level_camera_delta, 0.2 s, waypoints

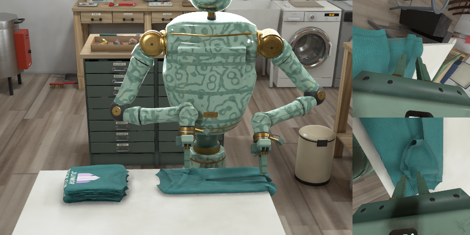R 48 966 1826, 0 92 -40, 3 -40 -92, 25. L 354 974 1784, 0 75 -66, 5 -66 -75, 25. Base. Camera 1803, 0 38 92, 100 -1 0

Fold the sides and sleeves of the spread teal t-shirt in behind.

R500498502501500500500 L501499501 B500500500
